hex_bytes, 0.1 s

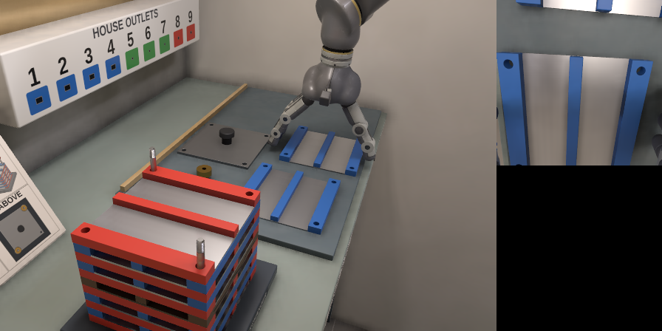R 174 422 818, -2 100 2, -94 -2 35, 152, tips 0 -101 171, 30 99 173, 0 99 173, -30 99 173. Base. Camera 462, 2 51 86, 100 -4 0

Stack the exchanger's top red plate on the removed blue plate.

85681D7517FE8017AC000800800800800800800800800800800800800800800800
